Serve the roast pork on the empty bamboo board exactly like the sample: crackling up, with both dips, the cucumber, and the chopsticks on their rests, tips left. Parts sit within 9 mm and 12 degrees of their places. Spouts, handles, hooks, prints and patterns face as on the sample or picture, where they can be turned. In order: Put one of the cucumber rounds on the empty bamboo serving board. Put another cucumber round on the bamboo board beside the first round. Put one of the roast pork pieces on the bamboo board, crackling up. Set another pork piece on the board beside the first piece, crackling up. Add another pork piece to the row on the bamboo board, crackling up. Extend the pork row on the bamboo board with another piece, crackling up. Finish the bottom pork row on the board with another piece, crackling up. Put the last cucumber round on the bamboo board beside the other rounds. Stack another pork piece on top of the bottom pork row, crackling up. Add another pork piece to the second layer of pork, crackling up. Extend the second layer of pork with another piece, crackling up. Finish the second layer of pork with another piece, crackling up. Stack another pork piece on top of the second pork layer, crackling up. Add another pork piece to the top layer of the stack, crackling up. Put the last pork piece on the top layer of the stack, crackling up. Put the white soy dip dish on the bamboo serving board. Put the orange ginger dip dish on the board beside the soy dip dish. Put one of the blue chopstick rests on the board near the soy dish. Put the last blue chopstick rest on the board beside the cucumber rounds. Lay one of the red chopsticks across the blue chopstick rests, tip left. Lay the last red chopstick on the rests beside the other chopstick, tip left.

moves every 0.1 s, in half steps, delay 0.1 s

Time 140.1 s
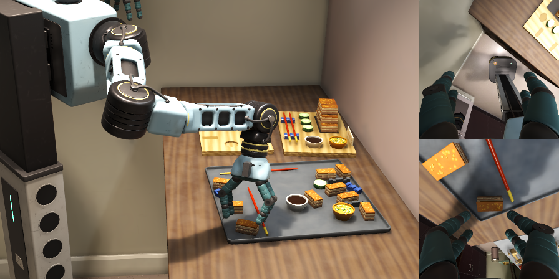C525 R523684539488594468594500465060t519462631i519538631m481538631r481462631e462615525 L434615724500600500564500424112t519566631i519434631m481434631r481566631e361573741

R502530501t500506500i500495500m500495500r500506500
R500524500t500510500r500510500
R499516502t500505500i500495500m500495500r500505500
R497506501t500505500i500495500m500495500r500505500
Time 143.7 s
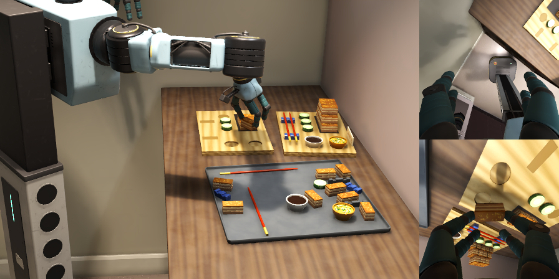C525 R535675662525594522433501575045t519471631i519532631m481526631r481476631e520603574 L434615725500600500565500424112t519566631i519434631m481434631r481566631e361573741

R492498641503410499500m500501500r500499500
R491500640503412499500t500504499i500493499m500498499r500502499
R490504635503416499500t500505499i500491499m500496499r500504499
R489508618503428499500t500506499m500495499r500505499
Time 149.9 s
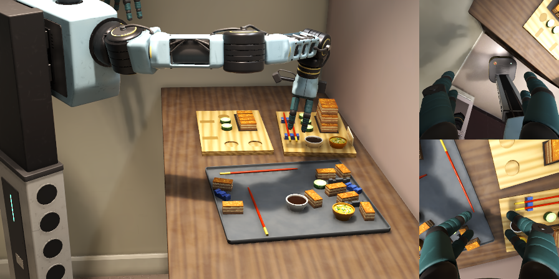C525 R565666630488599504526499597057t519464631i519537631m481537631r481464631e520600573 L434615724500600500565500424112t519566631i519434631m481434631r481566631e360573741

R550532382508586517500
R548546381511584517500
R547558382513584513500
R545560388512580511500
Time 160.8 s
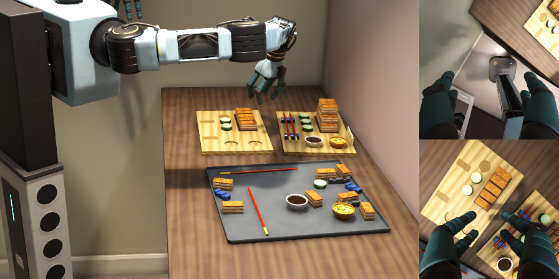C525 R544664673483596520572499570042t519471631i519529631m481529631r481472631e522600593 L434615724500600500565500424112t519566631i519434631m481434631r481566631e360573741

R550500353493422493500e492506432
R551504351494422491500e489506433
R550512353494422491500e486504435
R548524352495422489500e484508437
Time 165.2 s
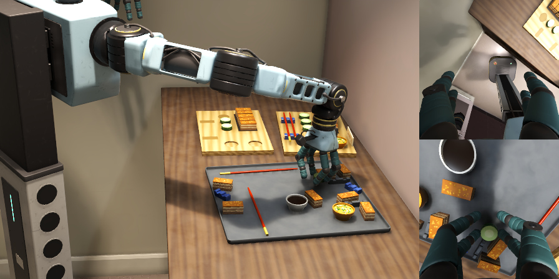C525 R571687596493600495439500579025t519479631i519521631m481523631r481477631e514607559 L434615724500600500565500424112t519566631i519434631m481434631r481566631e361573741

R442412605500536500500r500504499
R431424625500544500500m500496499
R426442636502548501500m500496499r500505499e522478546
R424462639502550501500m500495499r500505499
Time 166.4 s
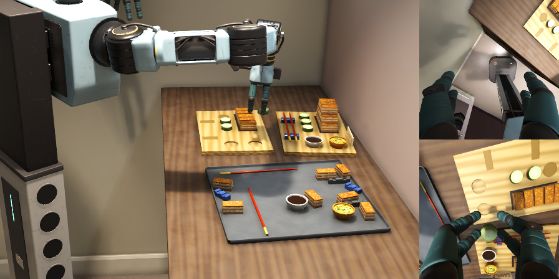C525 R536667663492600501516501599025t519479631i519521631m481522631r481478631e522600588 L434615725500600500564500424112t519566631i519434631m481434631r481566631e361573741

R423536641504550501500
R422550638503548499500
R425556635503546499500r500508498
R434554617503542499500m500492498
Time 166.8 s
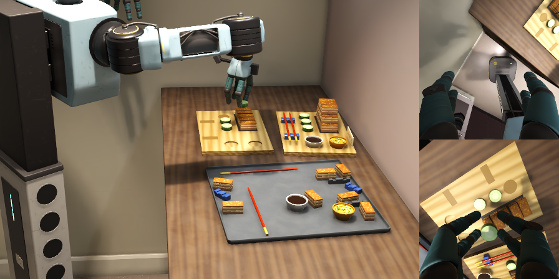C525 R523672688492600503545501589026t519479631i519521631m481522631r481478631e520602611 L434615725500600500564500424112t519566631i519434631m481434631r481566631e361573741

R444546595503534499500e454530594
R463530562504524501500
R478518533
R491508513503506499500m500491498r500509497
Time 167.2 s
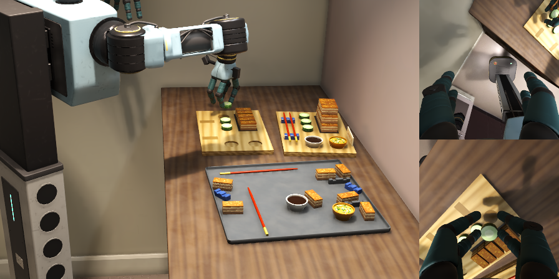C525 R513681706493600504563501577026t519479631i519521631m481522631r481478631e513607629 L434615725500600500564500424112t519566631i519434631m481434631r481566631e360573741

hold
hold
hold
Rm500490497
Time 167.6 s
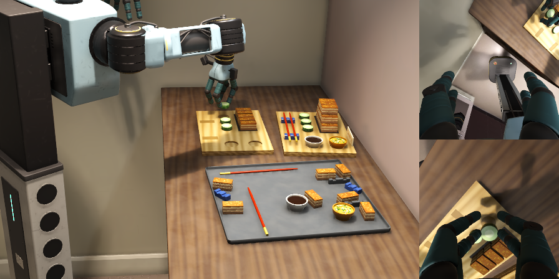C525 R512682708493600506566500576026t519479631i519521631m481523631r481478631e511608630 L434615725500600500564500424112t519566631i519434631m481434631r481566631e360573741

Rr500509498
R499500494
hold
R501500496m500489497
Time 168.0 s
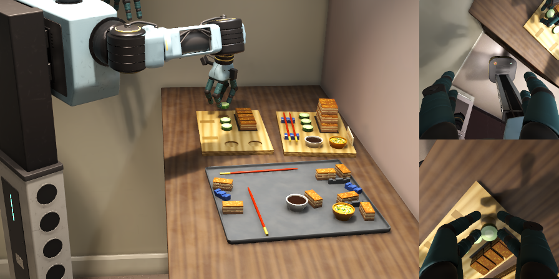C525 R512682708493600506566500576026t519479631i519521631m481522631r481478631e512608630 L434615725500600500565500424112t519566631i519434631m481434631r481566631e360573741

Rr500510497
hold
hold
R498506496r500511497
R498516496m500489497
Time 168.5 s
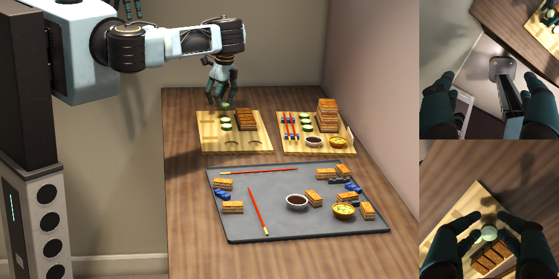C525 R512682708493600506565500576026t519479631i519521631m481522631r481478631e512608630 L434615725500600500565500424112t519566631i519434631m481434631r481566631e360573741

R498526496
R499530497
R499530497
R499526497m500488497r500512497
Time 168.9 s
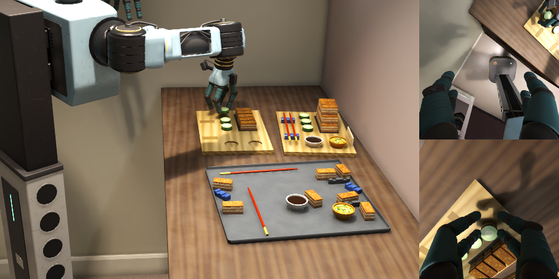C525 R512687708493600506565500576026t519479631i519521631m481522631r481478631e511610631 L434615725500600500565500424112t519566631i519434631m481434631r481566631e360573741

R498516496
R498508496t500494500i500506500m500494497r500506497
R499504497t500491500i500509500m500499498r500501498
Rm500500498r500500498
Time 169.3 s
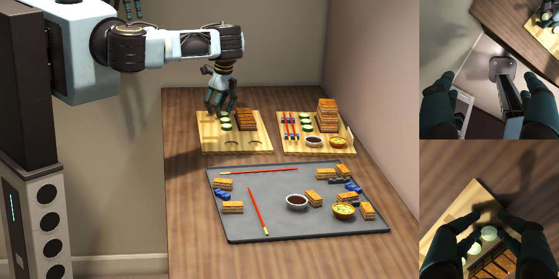C525 R511690707493600506565500576030t519477631i519523631m481522631r481478631e511612631 L434615725500600500564500424112t519566631i519434631m481434631r481566631e360573741

Rt500495500m500501499r500499499
R499498497m500502499r500498499
Rm500503500r500497500
Rm500505500r500496500
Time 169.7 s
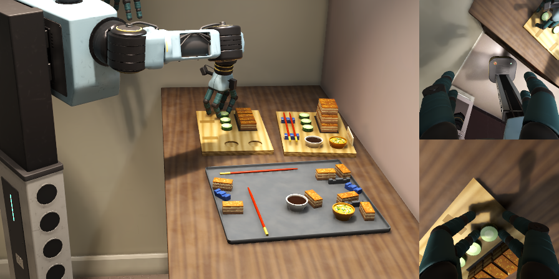C525 R511690707493600506565500576043t519470631i519530631m481524630r481476630e511612631 L434615725500600500565500424112t519566631i519434631m481434631r481566631e360573741

Rm500505501r500495501
hold
Rm500503501r500497501
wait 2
R499496497
R499490497
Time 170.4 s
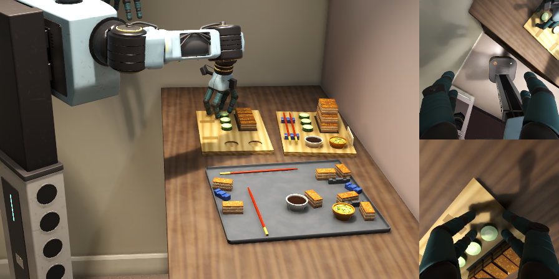C525 R511690707493600506565500576044t519470631i519530631m481530631r481470631e511612631 L434615725500600500564500424112t519566631i519434631m481434631r481566631e360573741

R501474496
R502458489500498500500t500494500i500506500m500506500r500494500
R510444471500494500500t500492500i500508500m500508500r500492500e520464470
R523436448498488499500e530456451
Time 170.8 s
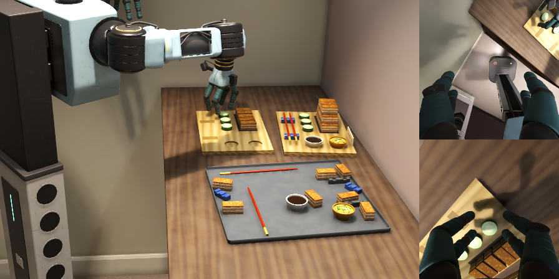C525 R512685707494600506565500576048t519467631i519532631m481532631r481468631e512610630 L434615725500600500565500424112t519566631i519434631m481434631r481566631e360573741

R538440415498480499500e539456420
R552450386498474496500e543462396
R561468365496468495500
R564482357496466495500
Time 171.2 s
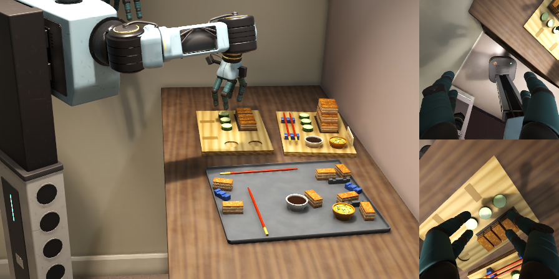C525 R519675691495600505555499584059t519462631i519537631m481537631r481463631e518602617 L434615725500600500564500424112t519566631i519434631m481434631r481566631e360573741

R564494353495464497500
R565498351495464497500e508494376
R565500351495464497500
R565500351496466495500
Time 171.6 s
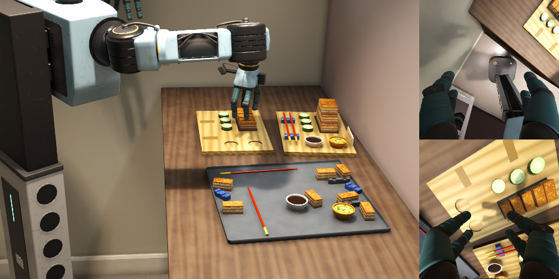C525 R531674666497600503535499593059t519462631i519538631m481538631r481462631e523600593 L434615725500600500565500424112t519566631i519434631m481434631r481566631e360573741

R565500351496466495500
R565500351496464495500
R564500353497464493500
R564502353497464493500
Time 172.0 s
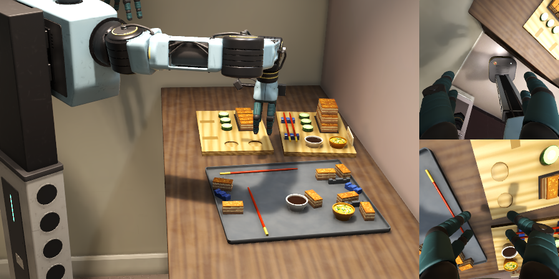C525 R543674640500600502514498599059t519462631i519538631m481538631r481462631e519602571 L434615724500600500565500424112t519566631i519434631m481434631r481566631e360573741

R564502353497466493500
R565502351497466493500
R567508352497464493500
R565516351497464493500
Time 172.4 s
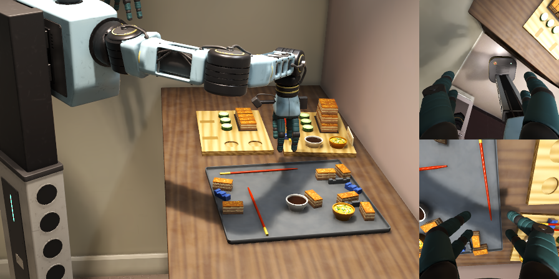C525 R555674614503600502493498600059t519462631i519538631m481538631r481462631e510605553 L434615724500600500565500424112t519566631i519434631m481434631r481566631e361573741

R564528353499466494500
R561538358500466493500
R554542375500470493500
R544538397499476494500
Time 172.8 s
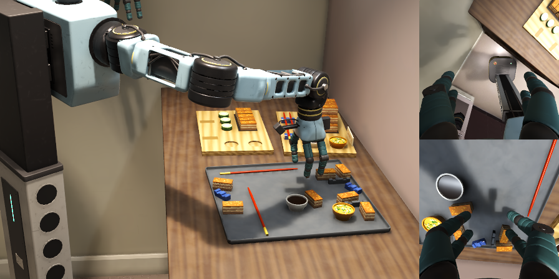C525 R566679589506600504472498596059t519462631i519538631m481538631r481462631e503607544 L434615724500600500565500424112t519566631i519434631m481434631r481566631e361573741

R528528432498484496500
R517516461
R505506482
hold
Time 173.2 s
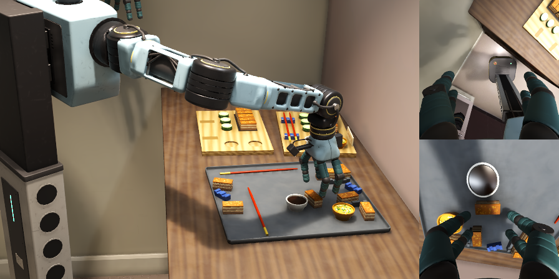C525 R572684578507600504463499593059t519462631i519538631m481538631r481462631e501608543 L434615724500600500565500424112t519566631i519434631m481434631r481566631e361573741

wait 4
R497498501
R496498502
hold
hold
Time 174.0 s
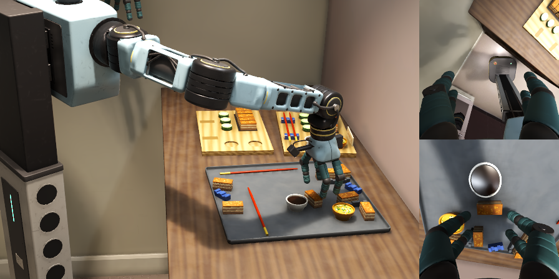C525 R572684577508600503463500593059t519462631i519538631m481538631r481462631e501608543 L434615724500600500564500424112t519566631i519434631m481434631r481566631e361573741

hold
R499508502501498498500
R499518502
R497528501
R497530501498500499500t500505500i500495500m500495500r500505500
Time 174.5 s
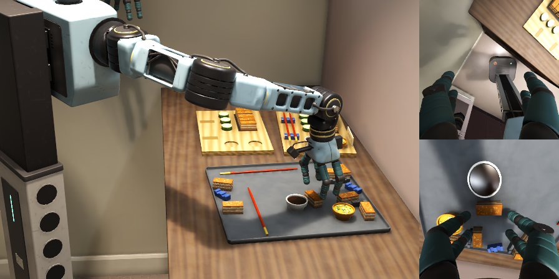C525 R572686578508600504463499593059t519462631i519538631m481538631r481462631e501608543 L434615724500600500564500424112t519566631i519434631m481434631r481566631e361573741

R497522501
R499512502t500505500i500495500m500495500r500505500
R497504501t500505500i500495500m500495500r500505500
Rt500505500i500495500m500495500r500505500
